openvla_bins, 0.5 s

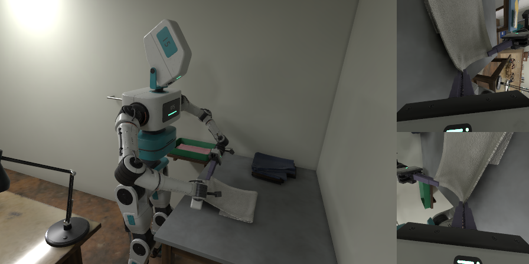R -4 332 1215, -3 35 93, -20 91 -35, 3. L 58 271 1404, -37 83 -42, -25 -52 -82, 3. Base. Camera 751, 6 -94 -32

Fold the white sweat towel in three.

116 131 131 130 129 129 0 117 131 133 128 128 129 7 128 128 128
